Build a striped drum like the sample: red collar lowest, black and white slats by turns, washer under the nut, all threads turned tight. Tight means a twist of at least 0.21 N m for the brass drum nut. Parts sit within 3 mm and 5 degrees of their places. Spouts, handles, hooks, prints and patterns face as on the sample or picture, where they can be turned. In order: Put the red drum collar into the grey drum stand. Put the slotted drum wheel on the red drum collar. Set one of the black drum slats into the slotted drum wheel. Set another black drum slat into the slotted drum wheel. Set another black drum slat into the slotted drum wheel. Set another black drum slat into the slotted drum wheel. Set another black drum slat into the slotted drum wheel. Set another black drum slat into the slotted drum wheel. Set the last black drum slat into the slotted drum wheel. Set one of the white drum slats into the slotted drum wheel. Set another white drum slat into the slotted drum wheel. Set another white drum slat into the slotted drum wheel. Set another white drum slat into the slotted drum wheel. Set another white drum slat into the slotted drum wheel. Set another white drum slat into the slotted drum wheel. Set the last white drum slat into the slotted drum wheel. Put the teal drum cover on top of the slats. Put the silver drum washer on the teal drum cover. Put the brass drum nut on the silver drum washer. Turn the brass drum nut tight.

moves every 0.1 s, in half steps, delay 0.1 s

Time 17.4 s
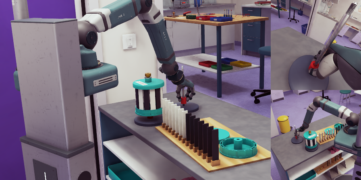C514 R551643742487594531591499542020t515528624i522563626m504564625e504519677

R502508499
hold
hold
Rt501511498i499492498m501497499
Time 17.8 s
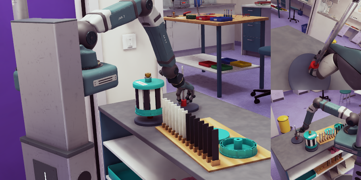C514 R551646742487594532591498542020t515528624i522562625m504564625e504522677

Rt500504499i500497499m500499499
Rt500499500i500501500m500501500
Rt500497500i500503500m500503500
Rt500495500i500505500m500505500
R500502500t500488500i500515499m500512500
Rt500491500i500513499
Ri499508500m500507501
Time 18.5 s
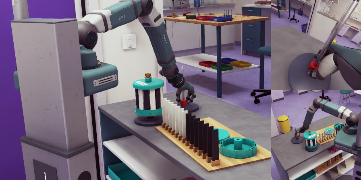C514 R551646742487594531591499542033t514522624i522569626m504570625e504522677

Rt501499500
hold
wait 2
R499498498
R504488492
